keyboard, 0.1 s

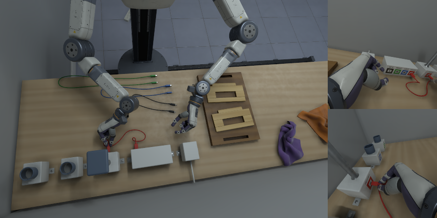R -154 872 89, 3 66 -75, -100 1 -4, 0, tips 13 36 125, 17 51 125, 6 44 66, -10 42 58, -22 41 53. L 160 823 163, -72 56 -41, -37 18 91, 12, tips 15 -28 124, 15 -66 125, 6 -44 74, -10 -41 66, -22 -39 59. Base. Camera 907, 12 95 29, 99 -13 0

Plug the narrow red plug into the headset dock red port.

R> s1 thumb 1 1 -1 index 0 -1 0 middle 0 0 -1 L> x1
